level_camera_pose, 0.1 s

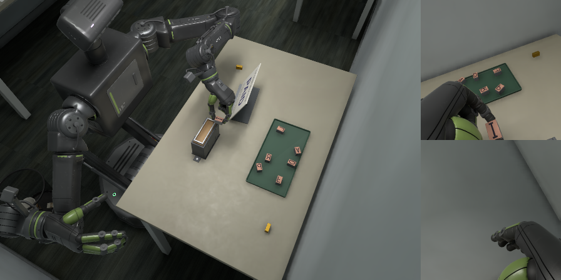R -244 711 236, 84 24 49, 53 -17 -83, 96, tips 15 -12 123, 21 106 124, 4 106 125, -13 107 122, -28 104 102. L 3 920 648, -15 93 -34, -91 1 41, 12, tips 15 -29 124, 15 -67 125, 6 -45 62, -10 -43 56, -22 -42 51. Base. Camera 1079, -2 85 52, 100 3 0
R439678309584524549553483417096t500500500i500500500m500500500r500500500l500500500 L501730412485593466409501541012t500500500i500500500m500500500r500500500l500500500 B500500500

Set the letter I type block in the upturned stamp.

R439678309584524549553482417096 L493731412483593467411500546000t501487496i501512497
